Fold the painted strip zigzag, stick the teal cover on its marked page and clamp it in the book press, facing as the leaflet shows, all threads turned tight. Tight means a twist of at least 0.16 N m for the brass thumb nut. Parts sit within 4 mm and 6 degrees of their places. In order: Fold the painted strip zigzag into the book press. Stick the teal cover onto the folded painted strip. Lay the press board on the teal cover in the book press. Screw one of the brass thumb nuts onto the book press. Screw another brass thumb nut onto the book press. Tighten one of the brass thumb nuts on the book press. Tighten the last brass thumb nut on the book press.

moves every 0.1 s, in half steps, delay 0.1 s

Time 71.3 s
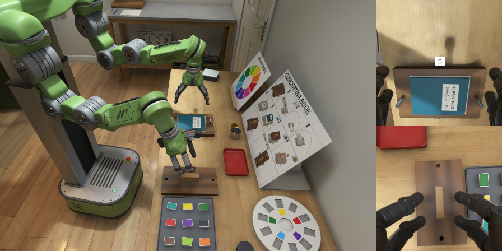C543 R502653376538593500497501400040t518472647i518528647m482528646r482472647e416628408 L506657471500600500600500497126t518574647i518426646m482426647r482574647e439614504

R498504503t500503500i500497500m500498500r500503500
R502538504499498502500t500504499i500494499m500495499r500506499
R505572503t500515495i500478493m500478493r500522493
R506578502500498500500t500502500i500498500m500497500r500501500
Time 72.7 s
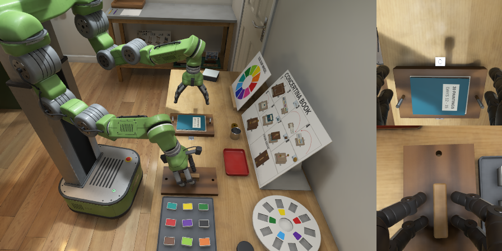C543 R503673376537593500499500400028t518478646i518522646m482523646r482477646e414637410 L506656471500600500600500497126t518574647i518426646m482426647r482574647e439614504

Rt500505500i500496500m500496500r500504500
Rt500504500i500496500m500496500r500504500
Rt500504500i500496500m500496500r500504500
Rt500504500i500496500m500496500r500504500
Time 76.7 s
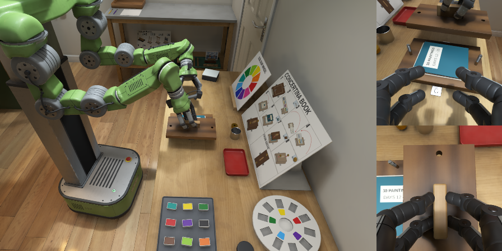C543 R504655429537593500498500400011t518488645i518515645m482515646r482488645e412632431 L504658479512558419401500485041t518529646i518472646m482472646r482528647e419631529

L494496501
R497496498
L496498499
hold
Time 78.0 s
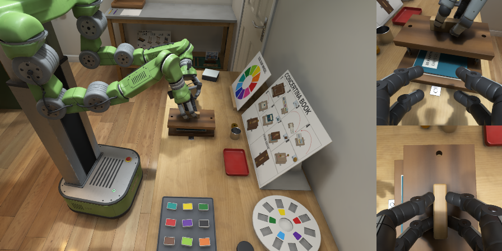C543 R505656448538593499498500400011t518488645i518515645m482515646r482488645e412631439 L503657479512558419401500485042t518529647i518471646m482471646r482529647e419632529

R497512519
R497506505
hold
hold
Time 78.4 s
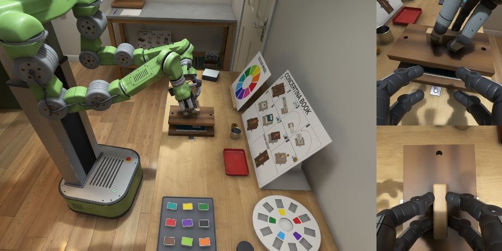C543 R505658453537593499498500400011t518488645i518515645m482515646r482488645e412631440 L503657479512558419401500485042t518529647i518471646m482471646r482529647e419632529

hold
R497498501
R496500502500498500500
R496504502
R497506501
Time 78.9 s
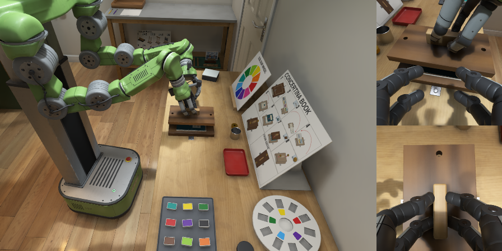C543 R505658453537593500499500400011t518488645i518515645m482515646r482488645e412632440 L503657479512558419401500485042t518529647i518471646m482471646r482529647e419632529

R498506499
R498506499
R497508501
R497508501
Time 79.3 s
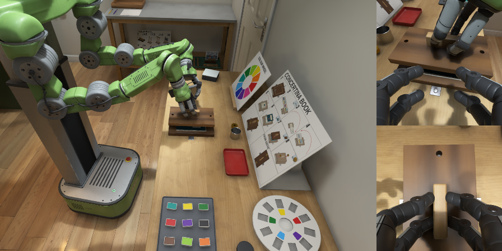C543 R505660453537593500499500400011t518488646i518515645m482515646r482488645e412633440 L503657479512558419401500485042t518529647i518471646m482471646r482529647e419632529

R497508501
R497508501
R496508499
R498506499
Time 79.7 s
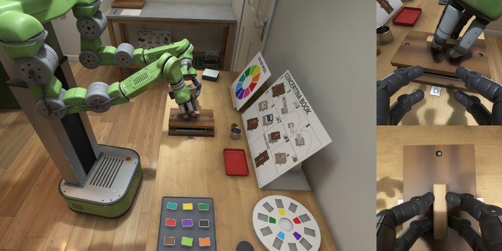C543 R505663453537593500499500400011t518488646i518515645m482515646r482488645e411634440 L503657479512558419401500485042t518529647i518471646m482471646r482529647e419632529

R498506499
R498508499
R496508499
R496508499
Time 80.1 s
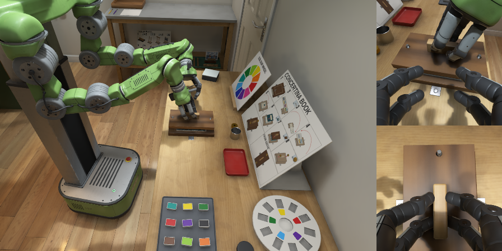C543 R505665453537593500499500400011t518488645i518515645m482515646r482488645e411635440 L503657479512558419401500485042t518529647i518471646m482471646r482529647e419632529

R497508501
R497508501
R497504501
hold
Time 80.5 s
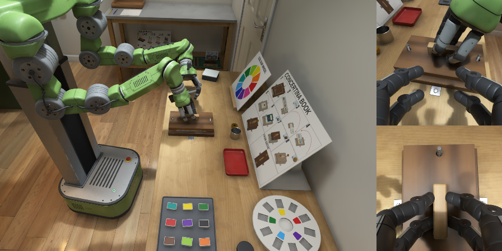C543 R505667453537593500499500400011t518488646i518515645m482515646r482488645e410636440 L503657479512558419401500485042t518529647i518471646m482471646r482529647e419632529

R498500499
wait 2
R498502499t500518491i500475488m500475488r500524488
Rt500499500i500499500m500499500r500501500
R498500499i500501500m500501500r500499500
Rt500499500i500501500m500501500r500499500
Rt500499500i500501500m500501500r500499500
Rt500498500i500502500m500502500r500498500
Rt500490500i500509500m500509500r500490500
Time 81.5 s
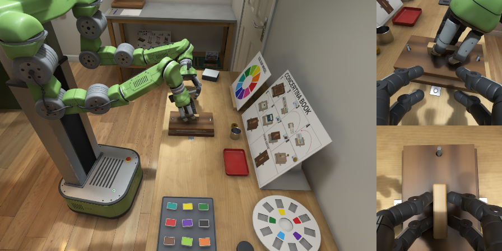C543 R505666453537593500499500400018t518484646i518518646m482517646r482485646e410636440 L503657479512558419401500485042t518529647i518471646m482471646r482529647e419632529

Rt500486500i500513500m500515500r500484500
Rt500489500i500509500m500517500r500482500
Rm500514501r500485501
Rm500510501r500490501
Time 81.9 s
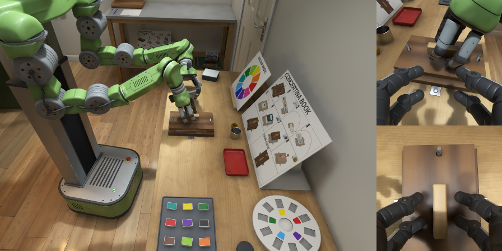C543 R505667453537593500499500400042t518471646i518529646m482532646r482469646e410636440 L503657479512558419401500485042t518529647i518471646m482471646r482529647e419632529

hold
Rm500503501
Rm500501501r500499501
R498486499m500500501r500500501
R498458499m500499501r500501501e512486501
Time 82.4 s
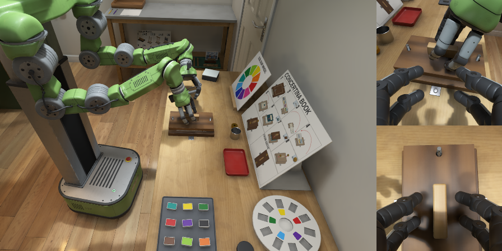C543 R505666453537593500499500400042t518471646i518529646m482535646r482465646e411635440 L503657479512558419401500485042t518529647i518471646m482471646r482529647e419632529

R508442477500502493500m500495500r500504500
R526448436498506484500m500494500r500505500
R541466402498510477500r500505500
R548480385496510473500m500497500
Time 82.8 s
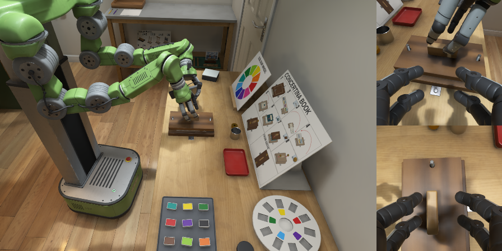C543 R509657445544590498496500400042t518471646i518529646m482531647r482468647e413634436 L503657480512558419401500485042t518529647i518471646m482471646r482529647e419632529

R551486380496510471500
R552486379497512469500
R551488380497512469500
R551488380497512469500
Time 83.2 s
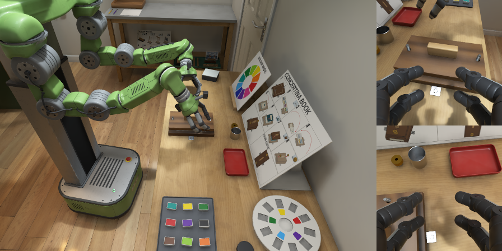C543 R520654420560580493488500401042t518471646i518529646m482529647r482471647e414638428 L503657479512558419401500485042t518529647i518471646m482471646r482529647e419632529

R539490406497510476500
R519492450497506486500
hold
hold
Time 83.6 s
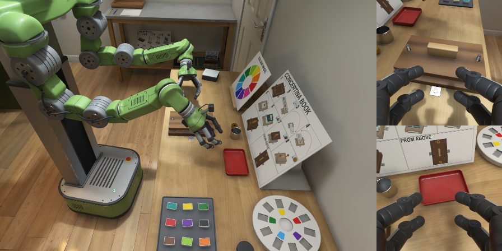C543 R528652404569571488483501402042t518471646i518529646m482529647r482471647e415640424 L503657479512558419401500485042t518529647i518471646m482471646r482529647e419632529

R498498503
hold
hold
R499502502
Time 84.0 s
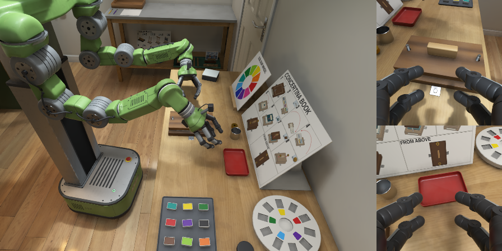C543 R528652404570571488483500402042t518471646i518529646m482529647r482471647e415640424 L503657479512558419401500485042t518529647i518471646m482471646r482529647e419632529

R499502502
R499500502
hold
hold
hold
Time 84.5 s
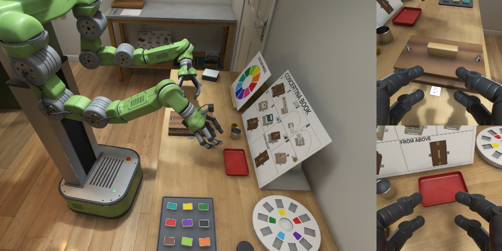C543 R528652404570571488483500402042t518471646i518529646m482529647r482471647e415640424 L503657479512558419401500485042t518529647i518471646m482471646r482529647e419632529

B499496505
B497488514
B495478525
B494469534
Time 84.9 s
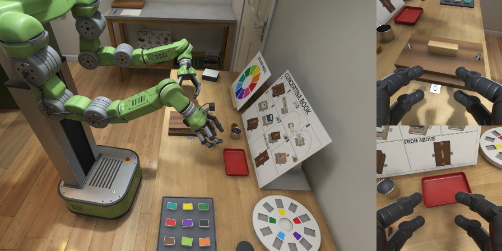C543 R529652407570571490486500401042t518471646i518529646m482529647r482471647e415640422 L502658481515558420402500481042t518529647i518471646m482471646r482529647e415632527

B492461543
L496498495500500500500 B491453552
B490446560
B490441567
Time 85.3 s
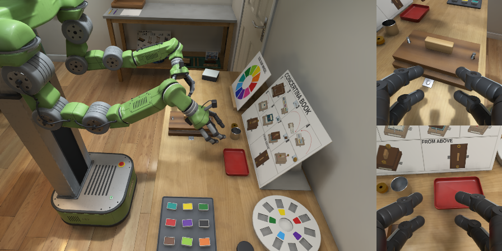C543 R532652414571571501501500400042t518471646i518529646m482529647r482471647e418640413 L494657483527557423406500467042t518529647i518471646m482471646r482529647e402632517

B489436572
B488432576
B488429579
B488428581
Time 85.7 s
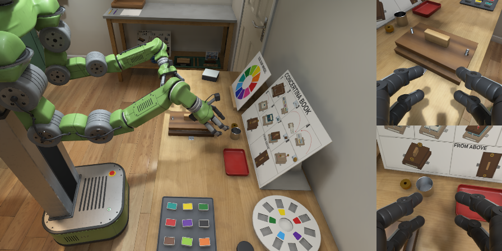C543 R535652426569571516522500403042t518471646i518529646m482529647r482471647e423640400 L483657486543557430415500448042t518529647i518471646m482471646r482529647e386632499

B488428581
B488429580
B489431577
B489436572
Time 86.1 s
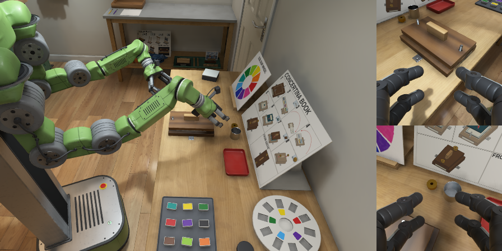C543 R535652439563571531544500410042t518471646i518529646m482529647r482471647e432640389 L470657485558558442429500429042t518529647i518471646m482471646r482529647e373632476

B489441567
B490446561
B491452553
B492460545
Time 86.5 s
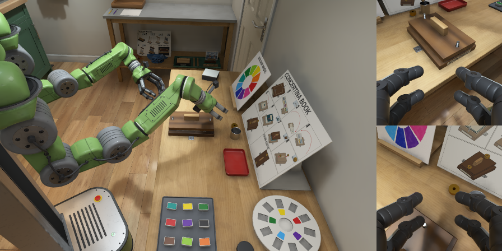C543 R533652449557571542559500420042t518471646i518529646m482529647r482471647e441640381 L461657483567558453443500418042t518529647i518471646m482471646r482529647e367632456

B494469536
B495477526
B497486515
hold
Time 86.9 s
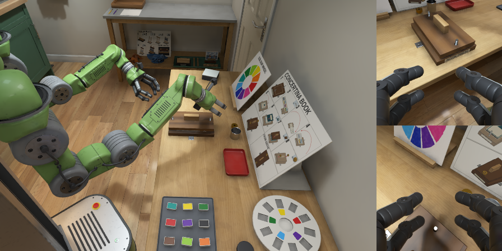C543 R531652453553571547566500425042t518471646i518529646m482529647r482471647e445640378 L457657481571558459450500413042t518529647i518471646m482471646r482529647e365632447

hold
hold
hold
hold
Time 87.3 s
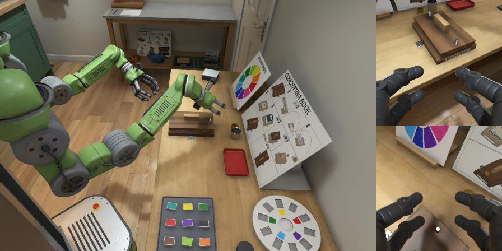C543 R531652454553571547566500425042t518471646i518529646m482529647r482471647e445640378 L457658482571558459450500413042t518529647i518471646m482471646r482529647e365632447

R533504472500494500500
R568512452499488502500
R589520449499484502500
R592524460499480502500
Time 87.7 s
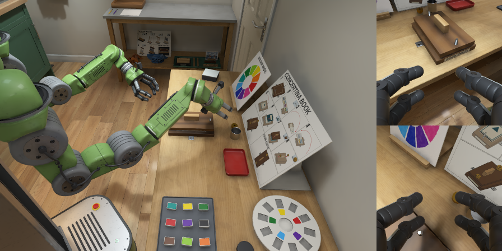C543 R542655447549572550571500430042t518471646i518529646m482529647r482471647e452638376 L457657481571558459450500413042t518529647i518471646m482471646r482529647e365632447

R592524470497476501500
R587522478497476501500
R555512486499484502500
R519502493500494500500
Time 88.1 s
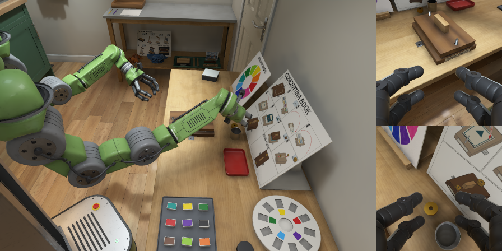C543 R558659443540573555581500441042t518471646i518529646m482529647r482471647e464633375 L457657482571558459450500413042t518529647i518471646m482471646r482529647e365632447

hold
hold
hold
hold
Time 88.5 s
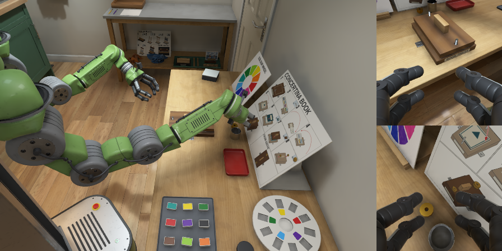C543 R559659443540573556581500442042t518471646i518529646m482529647r482471647e467631375 L457657481571558459450500413042t518529647i518471646m482471646r482529647e365632447

R497518515500494500500m500498499r500502499
R493536532500488500500t500508498i500488497m500486496r500514496
R492544540500486500500t500501501i500499501m500497500r500503500
R492542538500486500500t500506499i500491498m500491498r500509498
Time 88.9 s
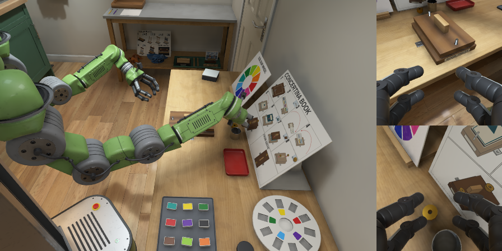C543 R558666448536573558585500447032t518475645i518523645m482521645r482479645e468632377 L457657481571558459450500413042t518529647i518471646m482471646r482529647e365632447

R493540529501488498500t500499501i500503502m500505502r500495502
R493536517501492498500m500504501r500496501
R496530507
R497524501
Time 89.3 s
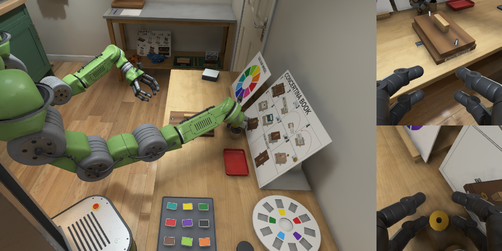C543 R557674453532573560588500453035t518475646i518525647m482525646r482475646e469633379 L457657481571558459450500413042t518529647i518471646m482471646r482529647e365632447

R498514499i500501500
hold
hold
Rt500505500i500494500m500495500r500504500
hold
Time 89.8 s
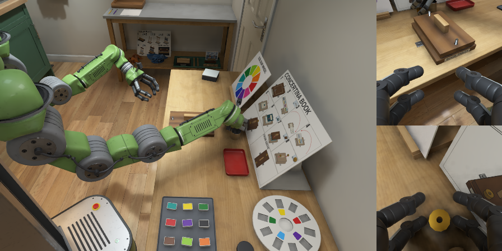C543 R557675453532573560588500453036t518475646i518526647m482526646r482474646e469634379 L457657481571558459450500413042t518529647i518471646m482471646r482529647e365632447

R500500500m500495500r500505500
Rt500504500i500496500m500495500r500505500
Ri500497500r500505500
Rt500501500i500497499m500497499r500503499
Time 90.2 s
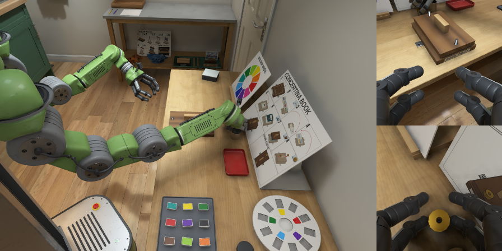C543 R558675453532573560588500453023t518481646i518519647m482521647r482478647e469633379 L457657481571558459450500413042t518529647i518471646m482471646r482529647e365632447

Rt500503498i500492497m500492497r500508497
R498502499t500507497i500487495m500486495r500514495
Rt500509496i500486494m500484494r500516494
Rt500506498i500491496m500484494
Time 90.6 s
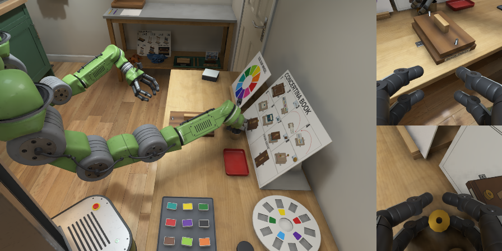C543 R558675453533573560588500453003t518488643i518507642m482520646r482479646e469634379 L457657481571558459450500413042t518529647i518471646m482471646r482529647e365632447

hold
Ri500499500r500515495
hold
Rt500492504i500513506m500498501r500503501
hold
Ri500511504m500497501r500504501
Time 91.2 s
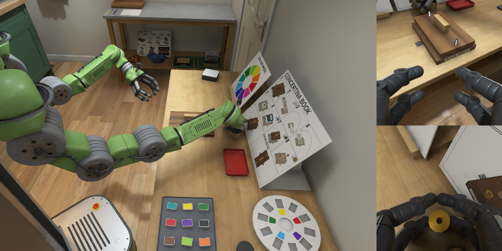C543 R558675453533573560588500453008t518486645i518510644m482521647r482479646e469634379 L457657481571558459450500413042t518529647i518471646m482471646r482529647e365632447

Rm500496500r500505500
Rm500495499r500506500
Rm500494499
R497488498r500507499
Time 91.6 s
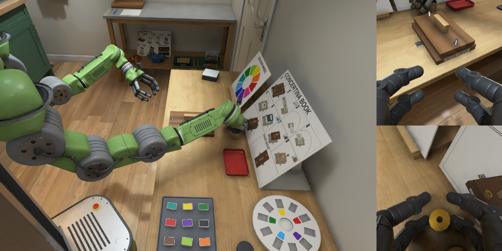C543 R557675453532573560588500453019t518482647i518517647m482521648r482480648e469633379 L457657481571558459450500413042t518529647i518471646m482471646r482529647e365632447

R494462491m500493498
R492436487r500507498
R486424486m500491497r500508497
R462432489500504500500
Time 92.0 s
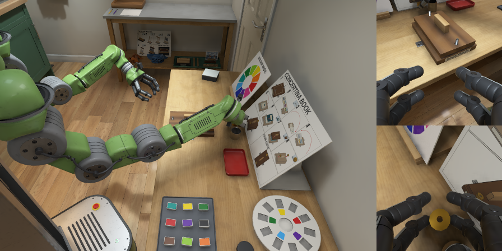C543 R556665451533573560588500452019t518482647i518517647m482521648r482480648e468631377 L457657481571558459450500413042t518529647i518471646m482471646r482529647e365632447

R422450491500512500500m500490497r500509497
R389468493500516500500m500490496r500509497e413546486
R372480489499514502500e403550479
R371488477499514502500m500489496r500510496e403546469
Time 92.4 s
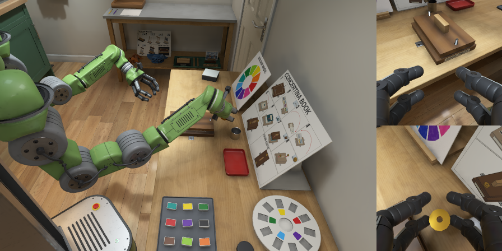C543 R536658448539573557583500444019t518482647i518517647m482520647r482480648e451639374 L457657481571558459450500414042t518529647i518471646m482471646r482529647e365632447

R379492458499518502500m500489496e402542459
R408496458501516503500r500511496
R453496476m500488496
R487498494499502502500r500512496
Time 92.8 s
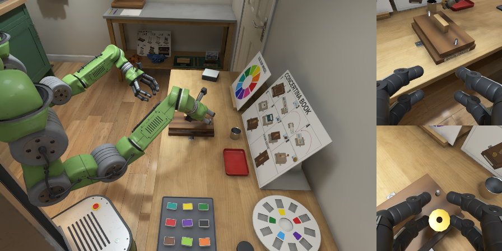C543 R518656441544573553577500436019t518482647i518517647m482520647r482480647e436646367 L457657481571558459450500414042t518529647i518471646m482471646r482529647e365632447

Rm500487496
Rr500513496
Rm500486495r500513495
Rr500514495
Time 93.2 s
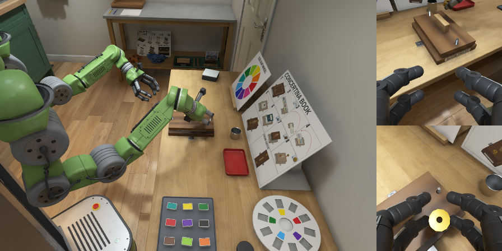C543 R518657441544573552577500436019t518482647i518517647m482520647r482480647e436645367 L457657482571558459450500413042t518529647i518471646m482471646r482529647e365632447

hold
Rm500485495r500514495
Rr500515495
R506500506m500484495
R519500522r500516495
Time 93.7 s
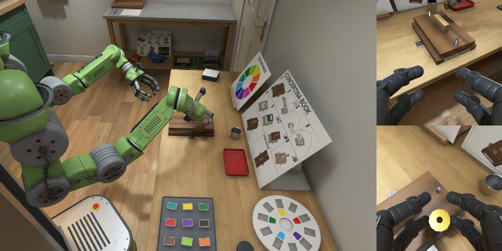C543 R518657441544573552577500436019t518482647i518517647m482520647r482480647e436645367 L457657482571558459450500413042t518529647i518471646m482471646r482529647e365632447

R532500535m500484494
R536502543m500483494
R533502541r500517494
R527506532m500482494
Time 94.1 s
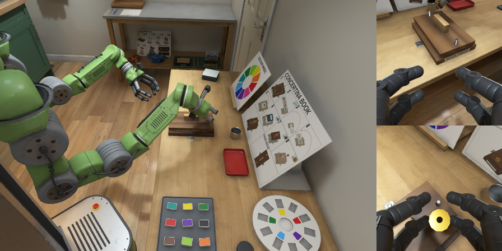C543 R525657449543574552577500436019t518482647i518517647m482520647r482480647e443642374 L457657482571558459450500413042t518529647i518471646m482471646r482529647e365632447

R517508521r500518494
R506512509m500482493
R502510501m500481493
Rr500519493
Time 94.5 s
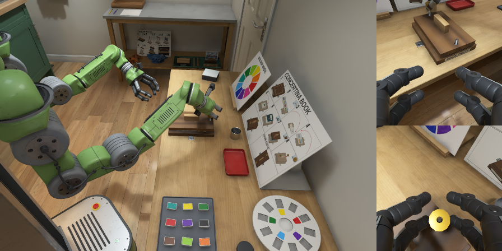C543 R528660453543573552577500436019t518482647i518517647m482520647r482480647e445642375 L457657482571558459450500413042t518529647i518471646m482471646r482529647e365632447

hold
Rm500480493
Rm500480492r500520493
hold
Rm500479492
R497498498r500521492
hold
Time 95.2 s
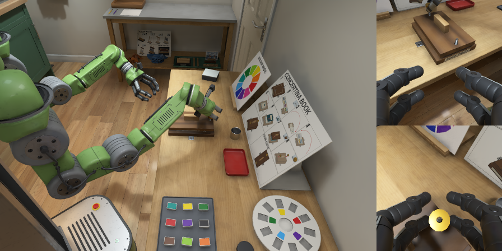C543 R528660453544573552577500436019t518482647i518517647m482520647r482480647e445642375 L457657482571558459450500413042t518529647i518471646m482471646r482529647e365632447

Rm500478491
R498496499r500522492
hold
Rr500523491
Rm500477491
R498500499
R500504500m500477490r500523491
R500508500m500476490r500524491
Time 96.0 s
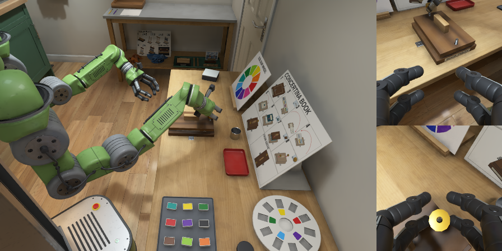C543 R528660453544573552577500436019t518482647i518517647m482520647r482480647e445642375 L457657481571558459450500413042t518529647i518471646m482471646r482529647e365632447

R498508499r500524490
R498508499
R498508499r500525490
R498512499m500475490
